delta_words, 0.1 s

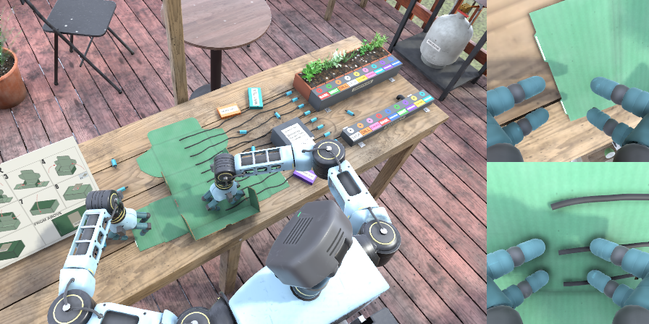R 7 1172 632, 0 100 0, 89 0 46, 39, tips 19 -28 112, 19 28 112, -19 28 112, -19 -28 112. L -269 1150 505, 23 97 5, 95 -23 20, 40, tips 19 28 112, 19 -28 113, -19 -27 112, -19 28 112. Base. Camera 1171, 6 82 57, 100 -7 0

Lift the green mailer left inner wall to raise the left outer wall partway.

R right 1 down 11 near 1 tipaway 0 open 4t500497502i500501501m500504503r500495503 L left 1 down 4 near 1 tipleft 1 close 1t500500500i500500500m500501499r500500501 B500500500
